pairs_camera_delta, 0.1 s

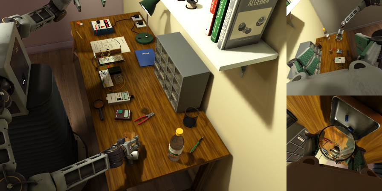R -67 243 1232, 26 -9 96, -94 21 27, 71. L -248 -434 1153, 35 93 -13, -91 31 -28, 112. Camera 1128, 2 -68 -73

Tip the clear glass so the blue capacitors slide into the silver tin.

R: position x=+0 y=+0 z=-1 rotation rx=+1.1 ry=-0.1 rz=+0.1 grip=-16 | L: position x=+0 y=+0 z=+0 rotation rx=+0.0 ry=+0.0 rz=+0.0
